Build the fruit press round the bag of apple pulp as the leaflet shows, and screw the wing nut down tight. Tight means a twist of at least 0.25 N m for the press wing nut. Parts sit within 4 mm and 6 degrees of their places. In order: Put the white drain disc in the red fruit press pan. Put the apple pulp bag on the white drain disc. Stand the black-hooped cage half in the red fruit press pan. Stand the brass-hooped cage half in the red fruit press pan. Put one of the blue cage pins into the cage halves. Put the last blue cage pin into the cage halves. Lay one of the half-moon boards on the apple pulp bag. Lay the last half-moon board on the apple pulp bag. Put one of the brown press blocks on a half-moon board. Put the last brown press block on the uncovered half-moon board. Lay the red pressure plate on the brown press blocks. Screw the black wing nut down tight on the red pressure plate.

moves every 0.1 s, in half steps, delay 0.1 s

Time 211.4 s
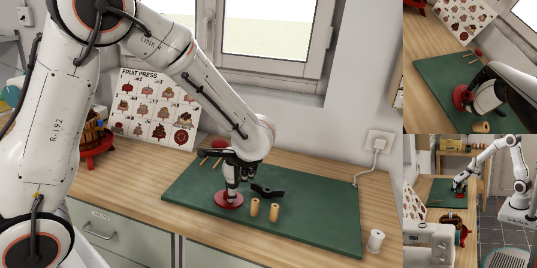C525 R526633435500600504499496600014t522542677i522591678m509562604r486557593l470555584e464504359

Rm500500495r500500496l501501496
Rt503526492i505473491m500500495r500500496l501501496
Rm500500495r500500496
Rm500500496r500501496l500501497
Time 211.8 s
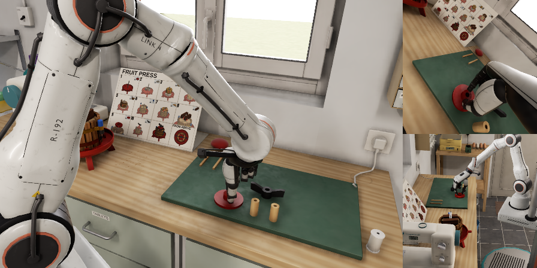C525 R526633435500600504499496600012t522543676i522590678m510561597r486557587l470557578e464504359

R498494499m500500496r500501496l500501497
R494470499m500500496r499501496l500501497
R485444505t502527491m500501496r499501497l500501497
R456438522
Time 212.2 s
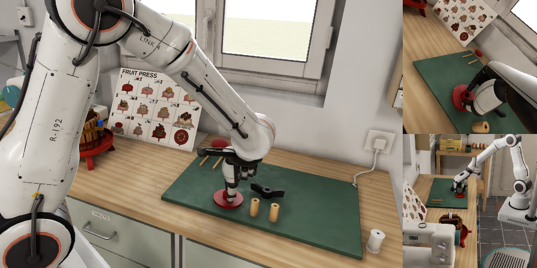C525 R525629435500600504499496600012t522542676i523590678m510561592r486558582l470558574e460502357

R425446536m500502498r500502498l500501498
R409452544
R409456544
R409460544t503526492r499502499
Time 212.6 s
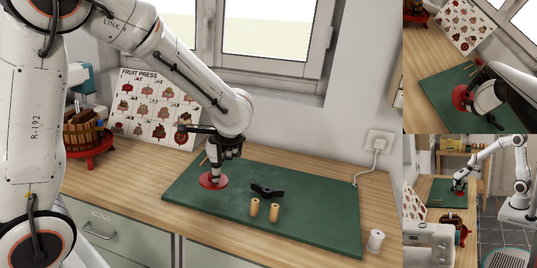C525 R509618443501600504500496600013t521543676i523590678m510564589r486560580l469560572e447499352

R409460544
R409458544
R409458544
R409456544
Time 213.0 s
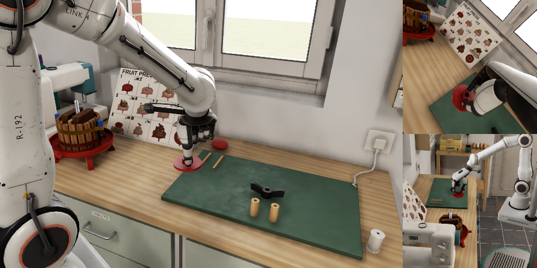C525 R489610454501600504500496600014t522543676i523590678m510564589r485561579l469560572e438497346

R411458543
R411458543
R410458542
R409456544
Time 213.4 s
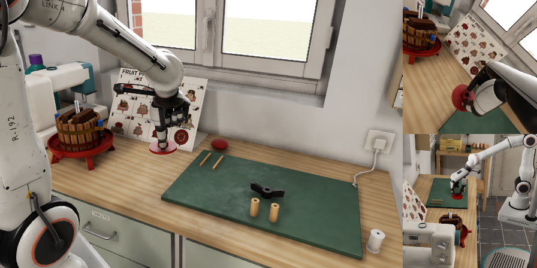C525 R470602464501600504500496600014t522543676i523590678m510564589r485561579l469560572e435497342

R409458544501498503500
R410460542t504527491i503474491
R410458545
R411458543
